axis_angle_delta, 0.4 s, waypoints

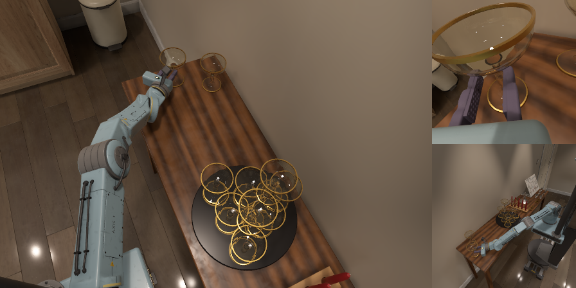R 495 740 65, 75 65 -12, 65 -76 0, 28. Camera 248 -12 980, 25 41 -88, 90 -43 6

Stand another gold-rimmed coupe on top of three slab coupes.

position: 1.2 1.3 0.1; rotation: 0.20 0.01 0.98 0.2
